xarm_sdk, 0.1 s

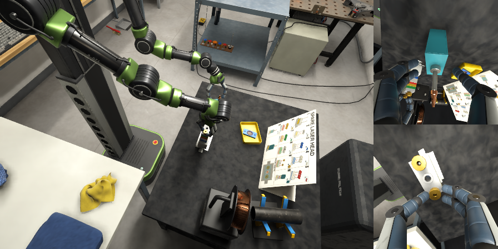R 603 -36 169, 6 0 -100, 94 -33 6, 24, tips 0 -21 145, 12 20 146, -12 19 145. L 591 249 141, 24 -44 -87, 87 49 0, 67, tips 0 43 146, 12 -41 146, -12 -42 146. Base. Camera 664 -604 1054, -16 53 -83, 94 34 4
right.set_servo_cartesian([602.9, -35.5, 168.7, 176.7, -1.2, 70.9])
right.set_gripper_position(159)
right.move_thumb(0.0, -21.3, 144.6)
right.move_index(11.5, 20.1, 145.6)
right.move_middle(-11.5, 18.8, 145.4)
left.set_servo_cartesian([591.0, 248.6, 141.4, -179.8, 30.0, 119.5])
left.set_gripper_position(455)
left.move_thumb(0.0, 42.9, 145.8)
left.move_index(11.5, -41.4, 146.5)
left.move_middle(-11.5, -41.9, 146.5)
base.move(0.0, 0.0, 0.0)

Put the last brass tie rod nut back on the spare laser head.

right.set_servo_cartesian([601.9, -35.5, 169.7, 174.1, 0.2, 108.7])
right.set_gripper_position(149)
right.move_thumb(0.0, -19.6, 144.4)
right.move_index(11.5, 19.9, 145.4)
right.move_middle(-11.5, 18.9, 145.2)
left.set_servo_cartesian([590.5, 248.4, 141.6, -179.8, 30.0, 119.5])
left.set_gripper_position(459)
left.move_thumb(0.0, 43.2, 145.8)
left.move_index(11.5, -41.8, 146.5)
left.move_middle(-11.5, -42.5, 146.4)
base.move(0.2, 0.1, 0.0)
